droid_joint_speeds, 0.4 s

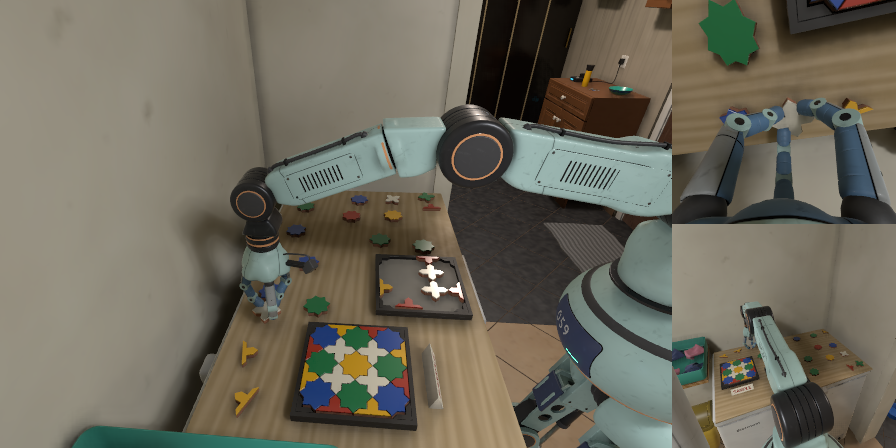R joints 0 68 40 0 68 -50, 699 1 54, 1 0 -100, 65 76 1, 22, tips 0 -8 147, 22 13 147, -21 12 147. Torso joints 320. Base. Camera 513 549 591, 8 -85 -52, -100 -8 -1

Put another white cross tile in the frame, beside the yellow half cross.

[0.10, -0.66, 1.31, 0.00, -0.64, -0.04, 0.95, 0.000, 0.003, -0.001, -0.003, -0.002, -0.002, 0.005, 0.000, -0.002, 0.000, 0.000, 0.000, 0.000]
